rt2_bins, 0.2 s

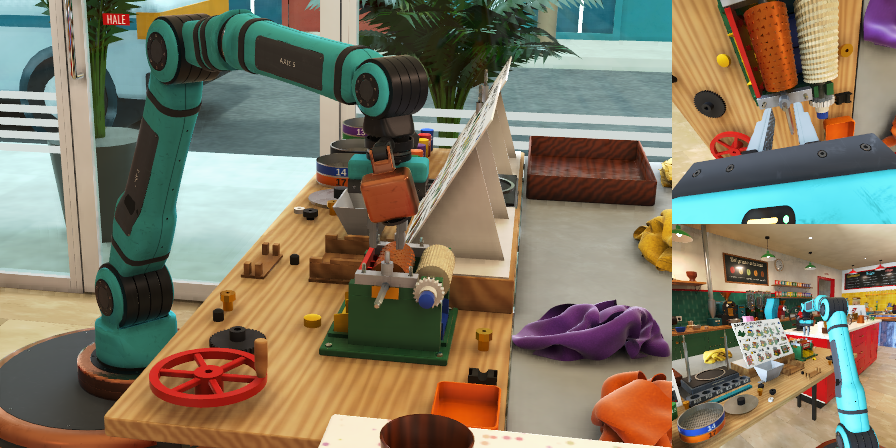R 648 -546 960, 0 0 -100, 100 -4 0, 28. Base. Camera 762 -1933 1414, -13 95 -30, 99 14 1

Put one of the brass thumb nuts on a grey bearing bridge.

0 118 141 129 128 128 139 177 128 128 128
